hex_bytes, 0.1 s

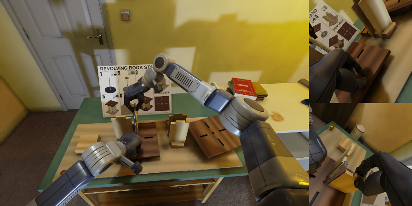R -90 415 458, -7 100 1, -100 -6 -6, 2, tips 15 37 124, 25 53 125, 9 54 125, -10 43 56, -22 41 51. L -77 544 322, 8 98 16, -42 18 -89, 1, tips 15 -36 124, 16 -59 125, 6 -44 74, -10 -40 66, -21 -39 60. Base. Camera 606, 0 64 77, 100 0 0

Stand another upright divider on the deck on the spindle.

7FE8017CC800800800FFF7FF7CD8197FA81080E80580F80E8008008008008008008007FC7F0800800800EBF800800800800800800800800800800800800800800800800800800
